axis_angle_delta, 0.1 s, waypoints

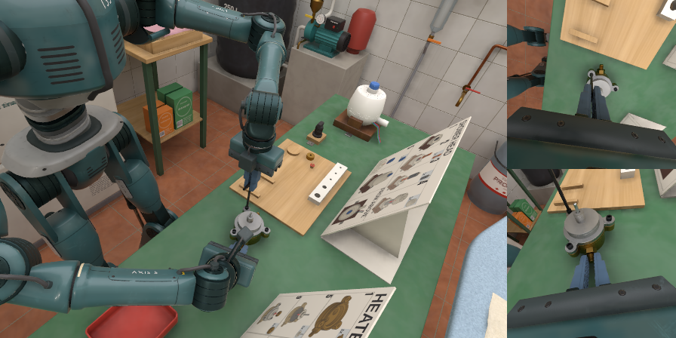R 496 -10 18, -10 79 -60, 99 13 0, 11. L 458 90 132, 0 -1 -100, 100 -7 0, 4. Base. Camera 640 -383 652, -26 68 -68, 88 46 12

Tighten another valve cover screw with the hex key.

right position: 0.0 0.0 0.0; rotation: -0.50 -0.79 -0.37 0.3; gripper: 0.0
left position: 0.0 0.0 -0.3; rotation: -0.16 -0.02 -0.99 0.4; gripper: 0.0
base: 0.0 -0.1 0.0
